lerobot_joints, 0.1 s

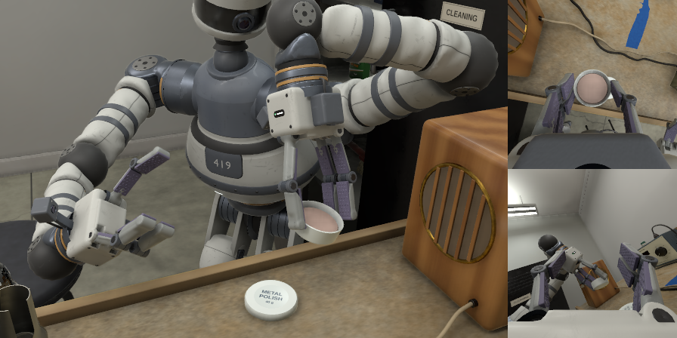R joints 88 -4 114 41 12 -63 104, 503 166 1088, -9 78 62, 76 46 -46, 88. L joints -16 126 -117 108 98 102 -70, 408 335 1058, 34 33 -88, 88 -43 18, 60. Torso joints 406. Camera 903 508 1378, -79 -42 -45, -47 88 0
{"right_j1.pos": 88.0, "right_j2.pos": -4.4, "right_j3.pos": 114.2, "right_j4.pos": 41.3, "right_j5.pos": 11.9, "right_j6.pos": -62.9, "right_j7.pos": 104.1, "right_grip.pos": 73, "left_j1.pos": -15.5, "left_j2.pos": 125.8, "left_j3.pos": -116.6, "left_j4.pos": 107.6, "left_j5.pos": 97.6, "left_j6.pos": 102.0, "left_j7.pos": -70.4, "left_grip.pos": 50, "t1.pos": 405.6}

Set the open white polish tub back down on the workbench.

{"right_j1.pos": 88.0, "right_j2.pos": -4.4, "right_j3.pos": 114.2, "right_j4.pos": 41.3, "right_j5.pos": 11.9, "right_j6.pos": -62.9, "right_j7.pos": 104.1, "right_grip.pos": 73, "left_j1.pos": -16.3, "left_j2.pos": 126.0, "left_j3.pos": -120.8, "left_j4.pos": 113.3, "left_j5.pos": 93.3, "left_j6.pos": 106.2, "left_j7.pos": -63.9, "left_grip.pos": 42, "t1.pos": 405.6}
